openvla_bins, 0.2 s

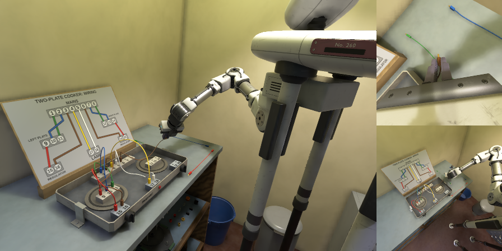R -116 55 1114, -37 51 77, 89 -4 46, 10. Base. Camera 539, 9 -93 -35

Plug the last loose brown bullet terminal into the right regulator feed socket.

133 109 99 97 130 126 1 128 128 128
